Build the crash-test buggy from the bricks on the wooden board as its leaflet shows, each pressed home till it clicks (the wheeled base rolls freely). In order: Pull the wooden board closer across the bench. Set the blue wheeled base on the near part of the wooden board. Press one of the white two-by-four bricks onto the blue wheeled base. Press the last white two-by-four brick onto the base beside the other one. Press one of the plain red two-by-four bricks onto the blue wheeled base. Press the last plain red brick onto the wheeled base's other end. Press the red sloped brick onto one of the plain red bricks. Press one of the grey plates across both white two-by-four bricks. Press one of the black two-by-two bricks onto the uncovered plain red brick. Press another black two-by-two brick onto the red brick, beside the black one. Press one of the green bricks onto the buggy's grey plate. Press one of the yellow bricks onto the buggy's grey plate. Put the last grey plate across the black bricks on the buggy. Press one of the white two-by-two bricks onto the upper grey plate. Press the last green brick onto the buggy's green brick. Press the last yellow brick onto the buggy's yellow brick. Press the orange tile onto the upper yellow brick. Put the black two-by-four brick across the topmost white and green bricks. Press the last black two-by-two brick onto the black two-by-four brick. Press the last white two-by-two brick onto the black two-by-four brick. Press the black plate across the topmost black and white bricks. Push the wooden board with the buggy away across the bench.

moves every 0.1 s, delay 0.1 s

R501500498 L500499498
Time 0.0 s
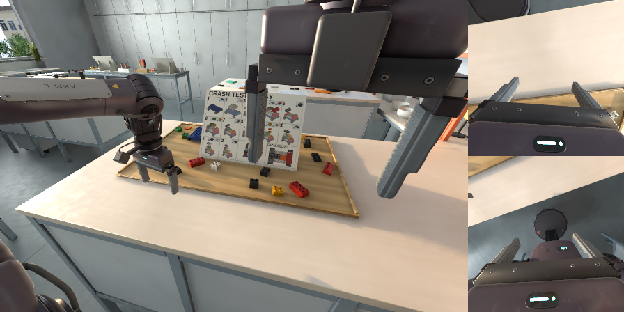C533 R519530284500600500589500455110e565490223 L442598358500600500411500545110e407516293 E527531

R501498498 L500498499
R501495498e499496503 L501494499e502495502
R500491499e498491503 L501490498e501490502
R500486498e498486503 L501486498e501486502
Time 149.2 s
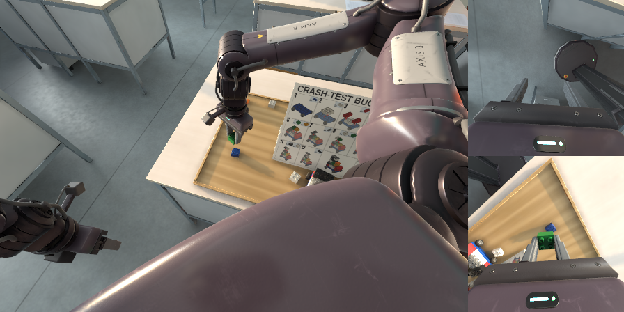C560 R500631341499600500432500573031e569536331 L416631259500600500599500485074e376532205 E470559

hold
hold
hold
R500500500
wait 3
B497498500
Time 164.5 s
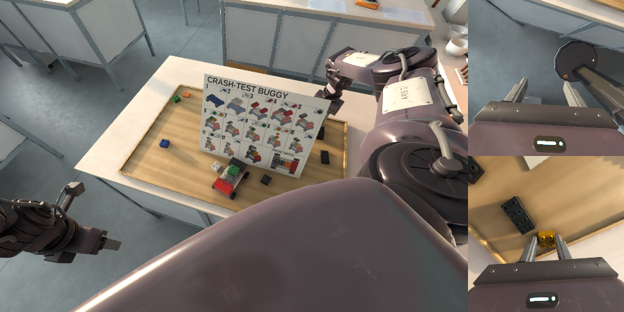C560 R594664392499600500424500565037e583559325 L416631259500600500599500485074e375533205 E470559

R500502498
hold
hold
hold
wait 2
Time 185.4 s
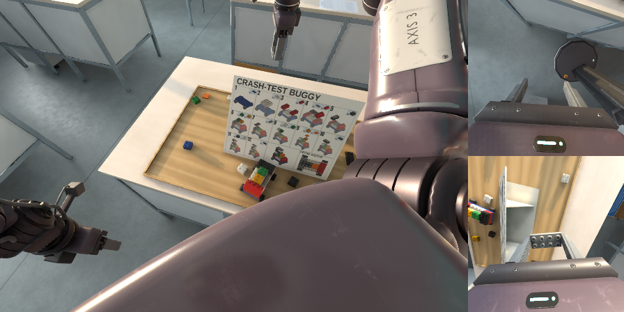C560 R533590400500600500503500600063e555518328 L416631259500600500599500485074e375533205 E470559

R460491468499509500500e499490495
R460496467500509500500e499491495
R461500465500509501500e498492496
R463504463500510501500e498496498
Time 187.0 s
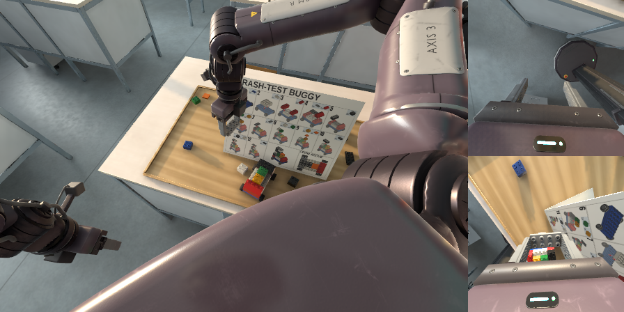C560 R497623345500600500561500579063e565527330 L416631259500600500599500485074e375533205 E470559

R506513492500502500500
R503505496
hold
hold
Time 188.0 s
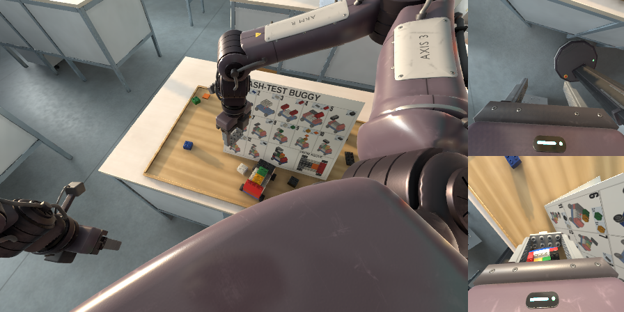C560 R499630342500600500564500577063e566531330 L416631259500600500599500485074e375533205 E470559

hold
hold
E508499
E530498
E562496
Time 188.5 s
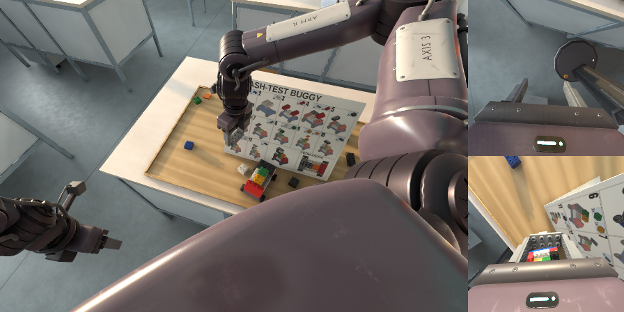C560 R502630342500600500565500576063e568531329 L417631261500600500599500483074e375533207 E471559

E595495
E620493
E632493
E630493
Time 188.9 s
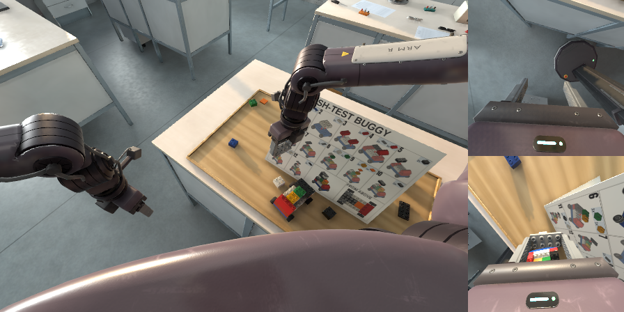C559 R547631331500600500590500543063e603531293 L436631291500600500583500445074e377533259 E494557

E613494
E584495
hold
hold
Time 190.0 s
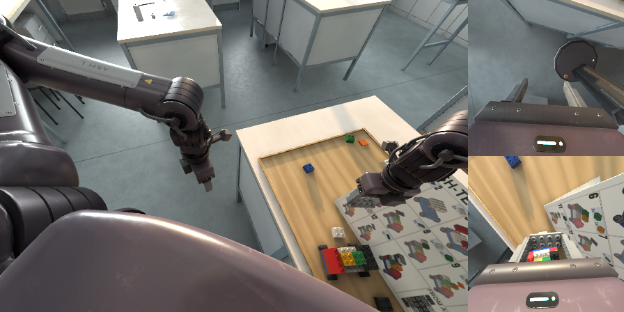C557 R591632294500600500600500493063e621532233 L475632313500600500546500411074e408534314 E524556

B502506487
B503510478
B503513471
B504516463
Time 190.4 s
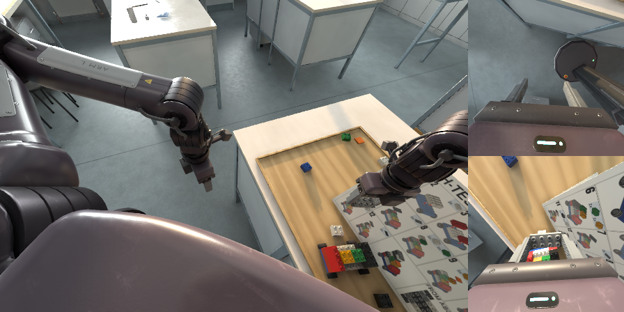C557 R591632294500600500600500493063e621532233 L475632313500600500546500411074e407534315 E524556

B506519456
B507522449
B507525443
B508527438
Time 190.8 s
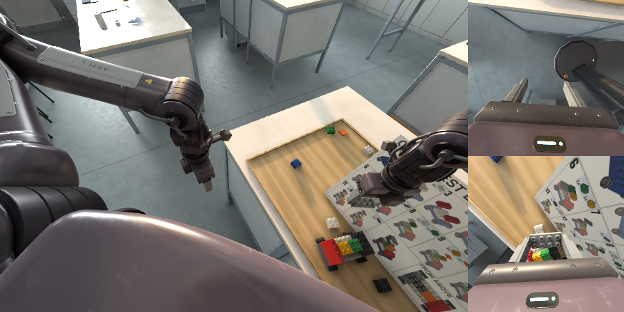C557 R591632294500600500600500493063e621532233 L475632313500600500546500411074e408534315 E524556

B509529433
B510531428
B511532425
B511533422
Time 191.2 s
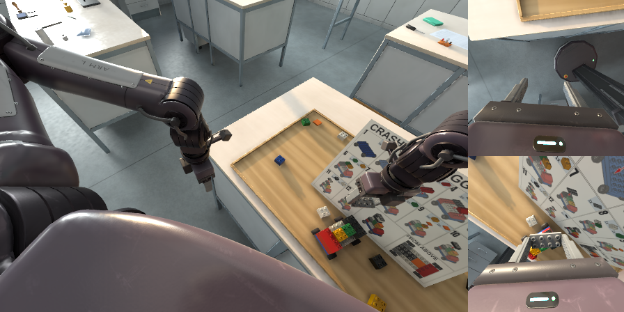C557 R591632294500600500600500493063e621532233 L475632313500600500546500411074e408534315 E524556

B511534420
B511535419
B512535419
B512535419
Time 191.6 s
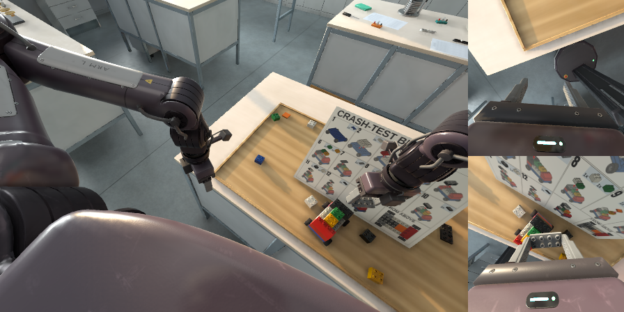C557 R591632294500600500600500493063e621532233 L475632313500600500546500411074e408534315 E524556

B511534420
B510533423
B510532426
B510530430
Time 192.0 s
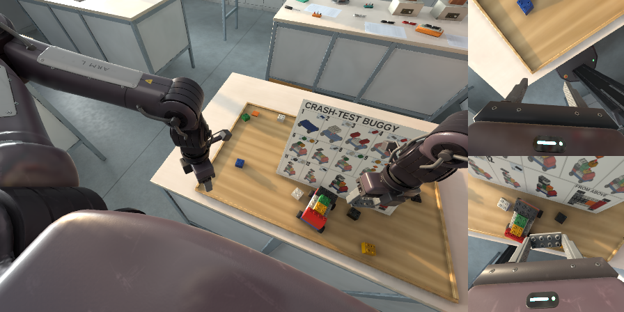C557 R591632294500600500600500493063e621532233 L475632313500600500546500411074e408534314 E524556

B509528434
B508526439
B507524445
B506521451
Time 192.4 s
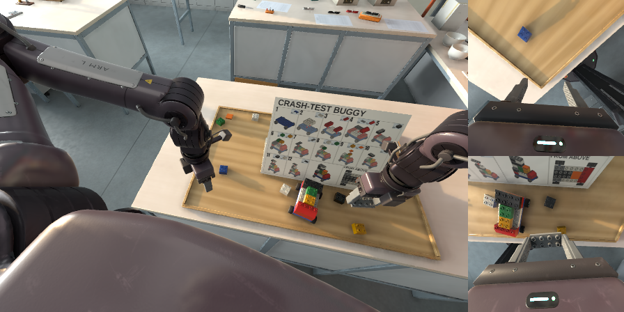C557 R591632294500600500600500493063e621532233 L475632313500600500546500411074e408534314 E524556

B505518458
B505515466
B504512474
B502508481
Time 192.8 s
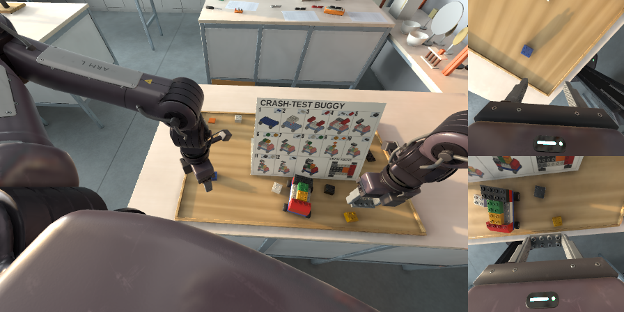C557 R591631294500600500600500493063e621532233 L475632313500600500546500411074e408534314 E524556

B501505489
hold
hold
hold
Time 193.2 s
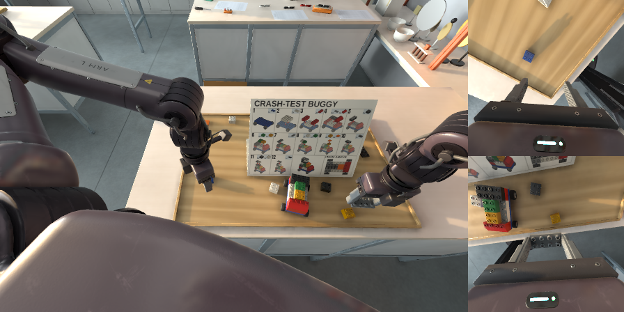C557 R591632294500600500600500493063e621532233 L475632313500600500546500411074e408534314 E524556

hold
hold
L509503500500504500474
L520507501500508500500
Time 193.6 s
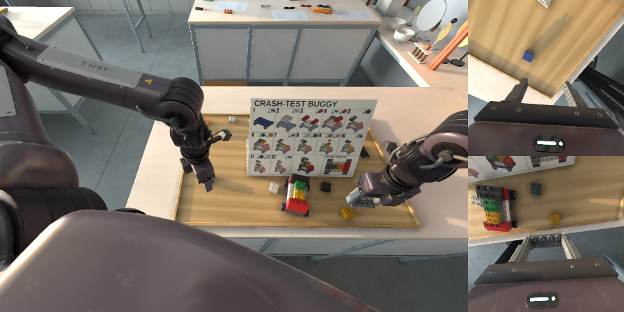C557 R591632294500600500600500493063e621532233 L475632313500600500546500411074e408534314 E524556

L532512503500512500500
L541515504500516500500
L544516504500518500500
L544516504501518499500
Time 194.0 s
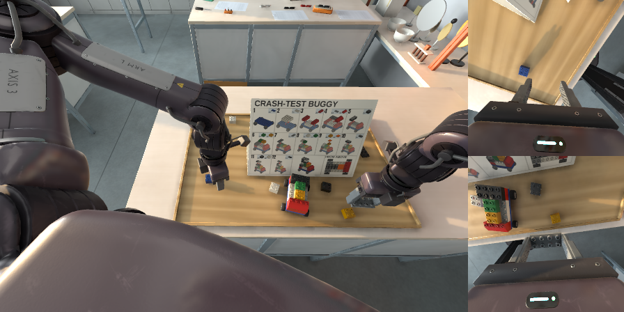C557 R591632294500600500600500493063e621532233 L488637315499600500529500404050e424534323 E524556

L543516503501517499500e551504510
L543516503500517499500
L543516504500518499500
L543516505500518499500
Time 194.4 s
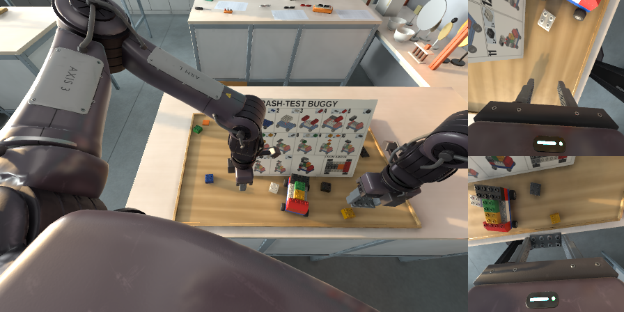C557 R591631294500600500600500493063e621532233 L508645317499600500502500400048e446536327 E524556

L543515505500517500500
L542515504501516500500
L536513503501514499500
L528511502500512499500
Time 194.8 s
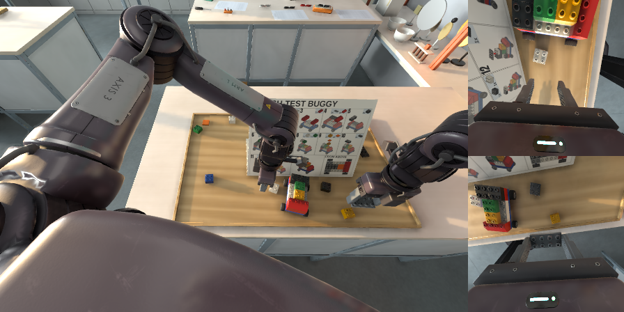C557 R591631294500600500600500493063e620532233 L527652319499600500476500403048e466541326 E524556

L519507502500509499500
L511504501500505499500
L504502500
L500500500501501500500
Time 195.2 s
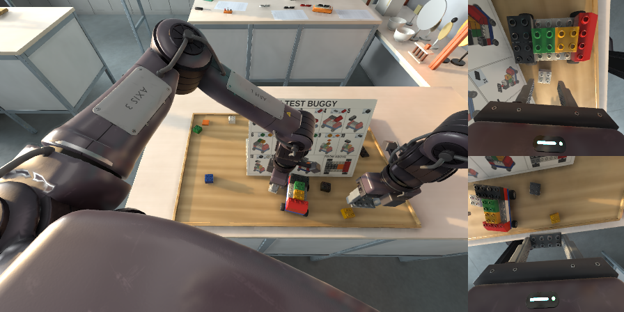C557 R591631294500600500600500493063e620532233 L537656320500600500463500407048e475544324 E524556

hold
hold
hold
hold
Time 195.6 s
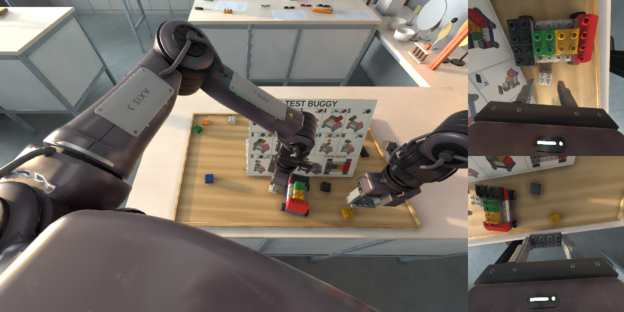C557 R591631294500600500600500493063e620532233 L537656320500600500462500408048e476544323 E524556

L497499500
L496499501
hold
hold
L498500499
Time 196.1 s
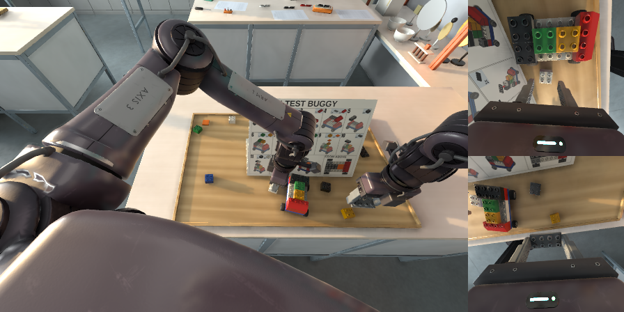C557 R591631294500600500600500493063e620532233 L537656321500600500462500408048e475544324 E524556

hold
L498502499
L498509500500499500500
L498516500
L499519500
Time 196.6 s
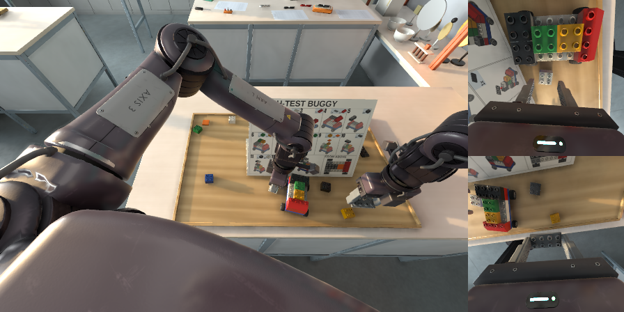C557 R591631294500600500600500493063e620532233 L536659321499600500463500407048e476545324 E524556

L499517499
L498514500
L498510500500500499471
L499505499
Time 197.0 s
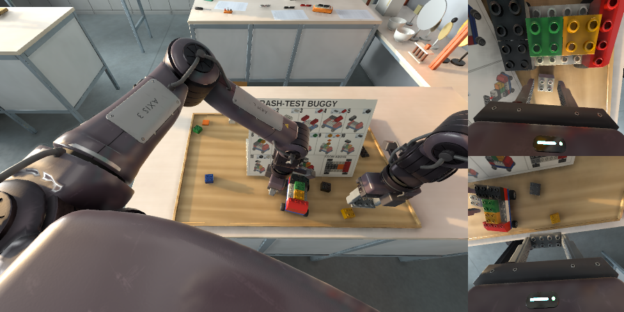C557 R591631294500600500600500493063e620532233 L536666321499600500462500407048e477550323 E524556

L499502499
hold
hold
hold
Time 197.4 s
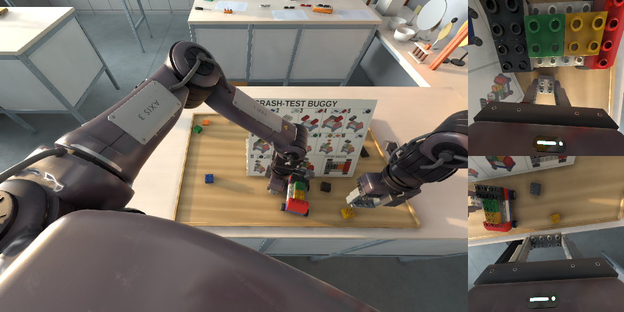C557 R591631294500600500600500493063e620532233 L536667321500600500462500407031e478551323 E524556

hold
hold
L498489499
L497478499
L492470498500499500500
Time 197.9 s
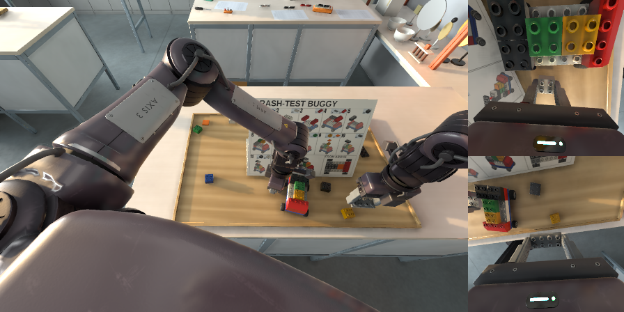C557 R591631294499600500600501493063e620532233 L536664321500600500462500407030e477550323 E524556

R497499500 L484467497
R490501506500501500500 L472468496500497500500e473476506
R482504514500503500500 L462472494500496501500e466476506
R473507523500504499500 L458474494499496501500
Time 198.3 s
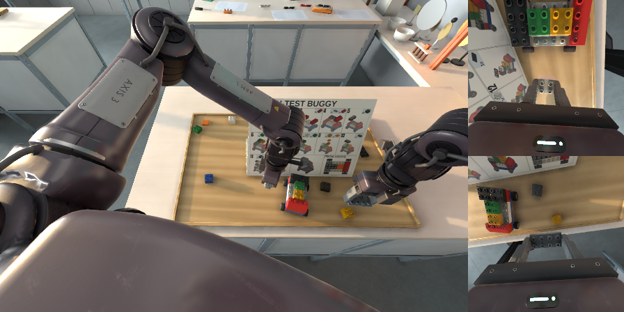C557 R588632296499600500600501492063e619532235 L527651320500600501466501406030e468540326 E524556

R465510530500505500500 L458474494499496500500
R461511534501505500500 L459474494500496500500
R461512534501506500500e471509543 L462475493500496500500
R463511531500506500500e469510540 L468479493499497501500
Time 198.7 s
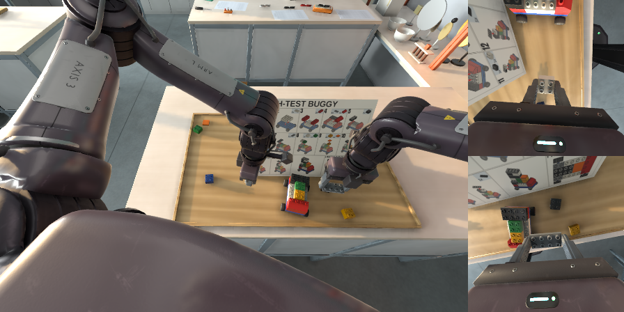C557 R574637309500600500599500484063e612535251 L510639317501600501471501404030e450532326 E524556

R466510528500505500500e471511533 L473483494499498501500
R474512523501504500500e474511526 L481488496500498501500
R482513516501503500500 L489492497
R490513508501503500500 L496496497500499500500
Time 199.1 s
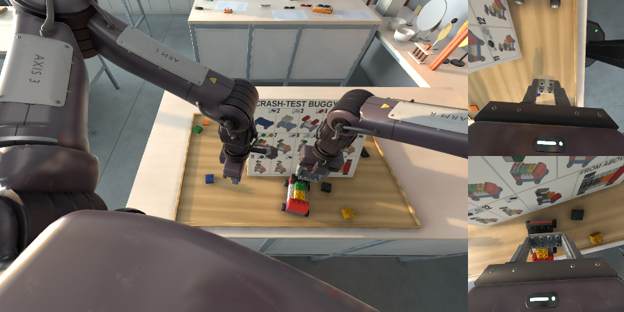C557 R561642321500600500597500477063e600539265 L500633315500600500475500403030e437527324 E524556

R497510502 L499498498
R500505499
hold
hold
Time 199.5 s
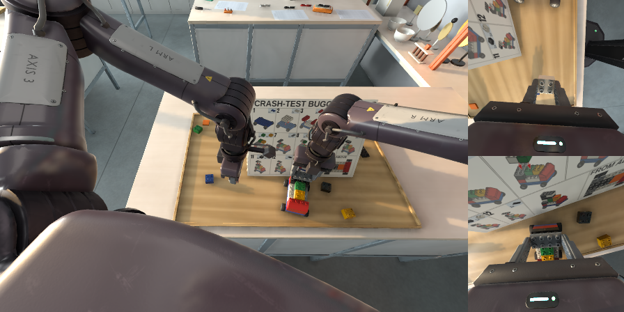C557 R559646323500600500597500475063e597542268 L499632315500600500475500403030e435527324 E524556

hold
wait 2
R501500498 L501500498
L502500498
hold
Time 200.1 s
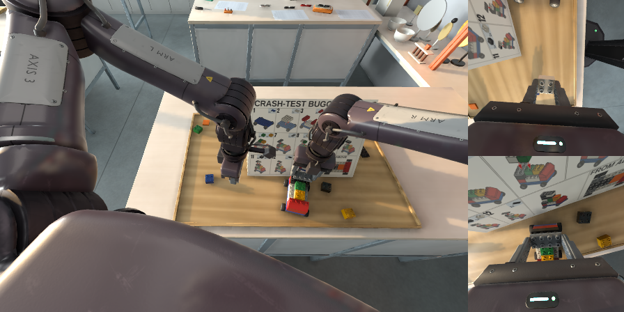C557 R559646323500600500597500475063e597542268 L500632315500600500475500403030e435527324 E524556

hold
hold
R499503498
R498506498
R499505498
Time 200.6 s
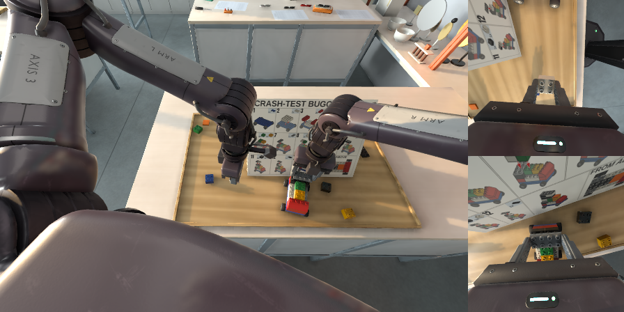C557 R559647323500600500597500475063e597543268 L500632315500600500475500403030e436527324 E524556

hold
hold
R500499499
hold
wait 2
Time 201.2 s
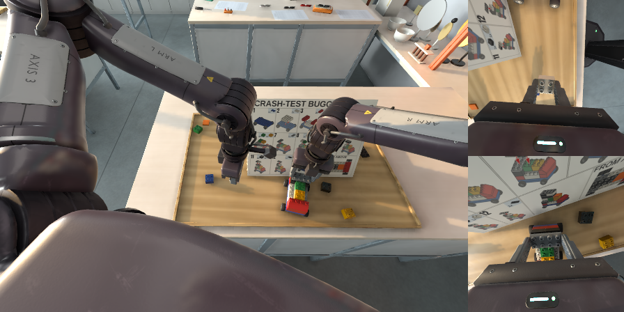C557 R559648323500600500597500475063e596543269 L500632315500600500475500403030e436527324 E524556

R500501499
R499502499
hold
R500500499
R500501499
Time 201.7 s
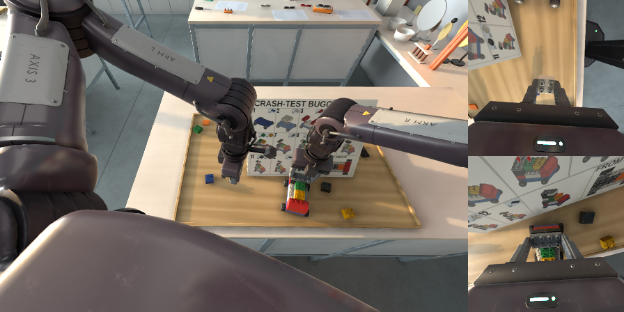C557 R559649323500600500597500475063e596544269 L500632315500600500475500403030e436527324 E524556

R500502498
R500504498
R501507498
R501513498
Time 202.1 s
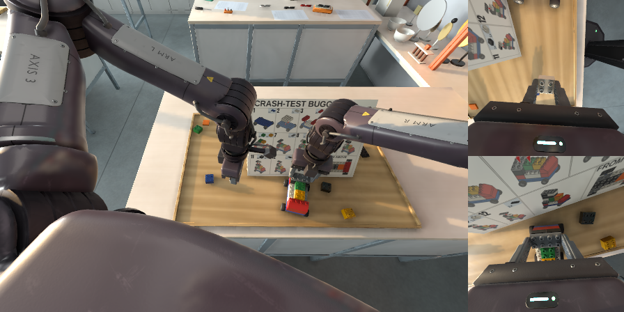C557 R559650323500600501597500475063e596544269 L500632315500600500475500403030e436527324 E524556

R500519498
R500518497
hold
hold
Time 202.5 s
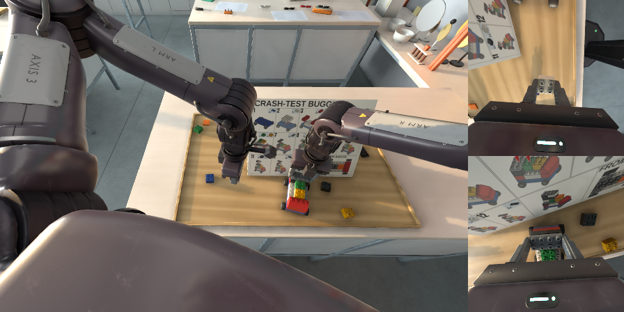C557 R559651325500600501597500475063e596546271 L500632316500600500475500403030e436527325 E524556

R500513495 L501499500
hold
R500512495
R500506497
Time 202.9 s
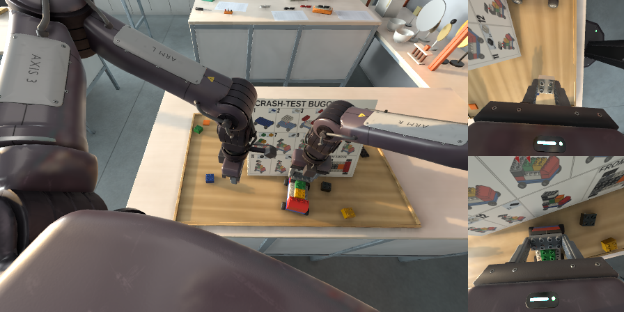C557 R559651325501600501597499475063e596546271 L500632316500600500475500403030e437527325 E524556

R499501499499500501511
R499499499
R499499498
R499499497500500501500
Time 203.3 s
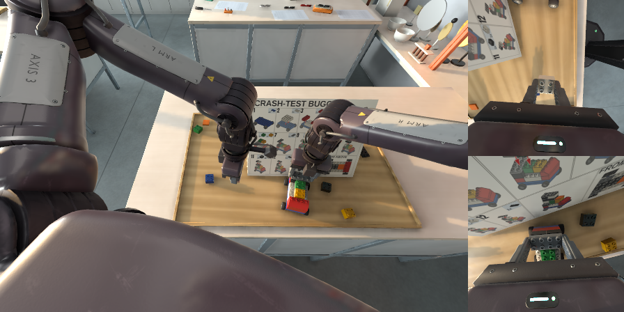C557 R559651324501600500597499475063e595546270 L500632315500600500475500403030e436527324 E524556

hold
hold
hold
hold
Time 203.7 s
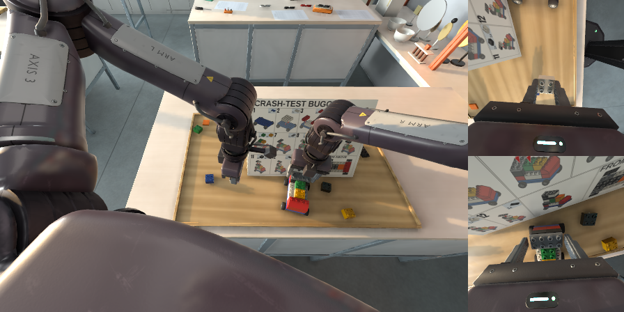C557 R559651324500600500597500475074e596546270 L500632315500600500475500403030e436527324 E524556

R501497497
R501494496500500500477
R500494496
hold
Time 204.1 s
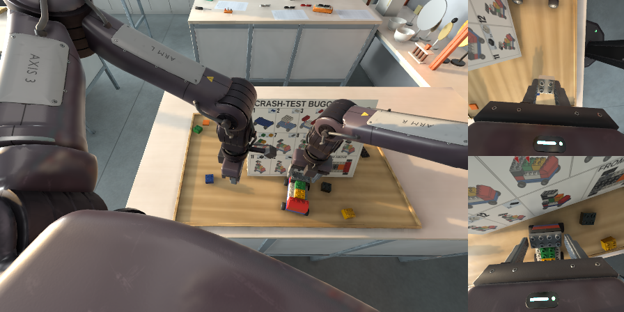C557 R559650323500600500597500475074e596545269 L500632315500600500475500403030e436527324 E524556

hold
hold
R500500499
hold
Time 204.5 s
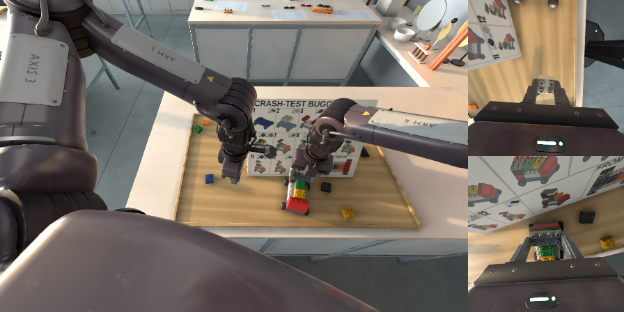C557 R559649323500600500597500475063e596545269 L500632315500600500475500403030e436527324 E524556

hold
hold
hold
hold
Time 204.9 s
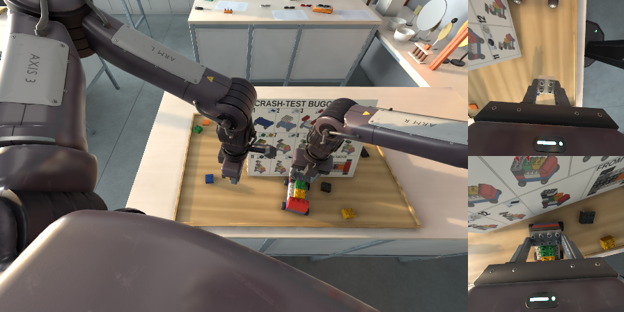C557 R559649323500600500597500475063e596545269 L500632315500600500475500403030e436527324 E524556

hold
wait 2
R500499498
R500498498
R500497499
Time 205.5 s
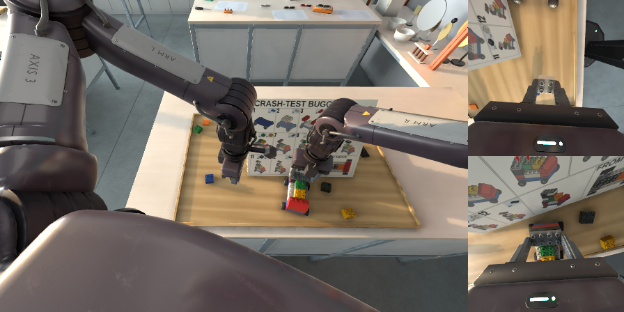C557 R559649323500600500597500475063e596545269 L500632315500600500475500403030e436527324 E524556

R500497499
hold
hold
hold
